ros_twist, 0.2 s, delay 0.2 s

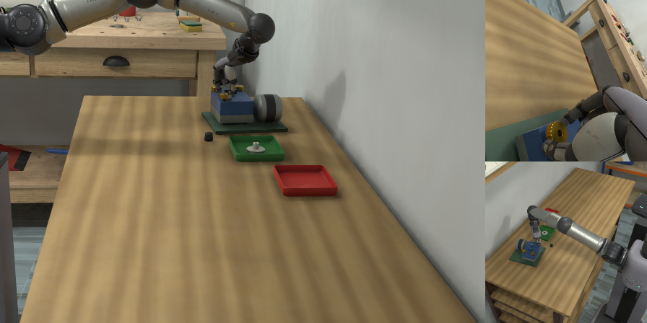R 102 -619 91, 2 -1 -100, 72 69 1, 10, tips 13 23 104, 12 55 106, 6 38 53, -8 36 47. Base. Camera -1640 -605 549, 94 -4 -34, -2 -100 4

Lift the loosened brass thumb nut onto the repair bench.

twist: {linear: {x: 0.004, y: 0.000, z: 0.053}, angular: {x: 0.00, y: 0.00, z: 0.00}}
gripper: {position: 0.000}
thumb: {thumb_x: -0.001, thumb_y: -0.005, thumb_z: 0.005}
index: {index_x: -0.001, index_y: 0.012, index_z: 0.002}
middle: {middle_x: 0.000, middle_y: 0.000, middle_z: 0.000}
ring: {ring_x: 0.000, ring_y: 0.000, ring_z: 0.000}
cmd_vel: {linear: {x: 0.000, y: 0.000}, angular: {z: 0.00}}
